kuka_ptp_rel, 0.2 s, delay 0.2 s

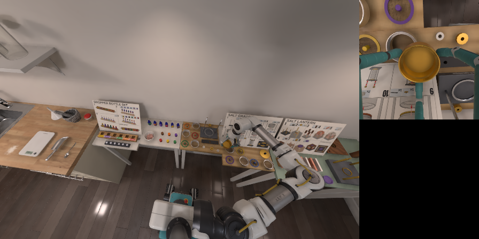R joints 103 61 -107 93 -85 83 153, 529 -316 947, 0 0 -100, 52 85 0, 71, tips 0 -41 199, 36 21 199, -36 21 199. Torso joints 361. Base. Camera 76 1 1875, 56 10 -82, 16 -99 -1

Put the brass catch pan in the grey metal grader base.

PTP_REL {A1 -0.69, A2 -6.25, A3 0.34, A4 -4.14, A5 0.90, A6 -0.56, A7 0.42}
GRIP(55.8)
SET_torso({t1 -2.1})
